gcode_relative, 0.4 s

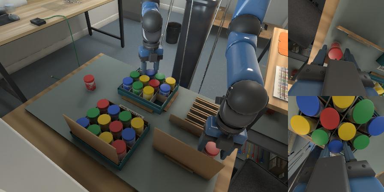R 370 -31 73, 6 6 -100, 71 -70 0, 44. L 588 320 69, 8 2 -100, 26 -97 0, 58. Base. Camera 899 249 546, -59 -34 -73, -53 85 4

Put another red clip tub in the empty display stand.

T1 G91 G1 X0.0 Y0.0 Z1.2 A0.0 B0.0 C0.0 S58.7
T2 G91 G1 X-0.1 Y-0.7 Z0.8 A0.0 B0.0 C0.0 S40.2
